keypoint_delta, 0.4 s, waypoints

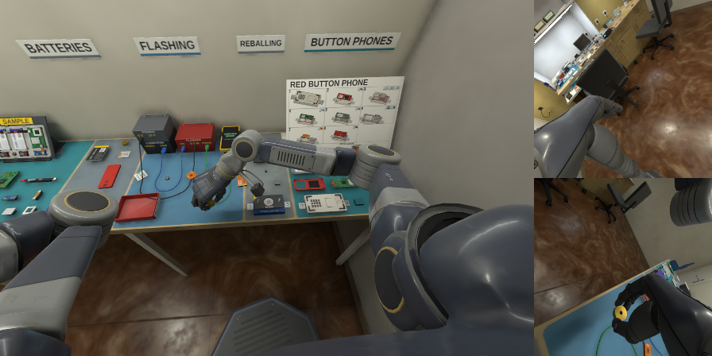R -171 525 318, -20 97 17, -82 -7 -57, 18, tips 15 29 124, 24 61 126, 6 63 125, -10 42 56, -22 42 51. L -465 340 -150, -1 100 1, 35 -1 94, 96, tips 15 12 123, 21 -106 124, 4 -106 125, -13 -107 122, -28 -104 102. Base. Head -19 52. Camera 591, 0 79 62, 100 0 0

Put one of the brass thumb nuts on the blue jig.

R599490497466484525492487539t501514497i498492498m500494498r500500500l501499501 L501499500500501500500501500 B500500500 E501500
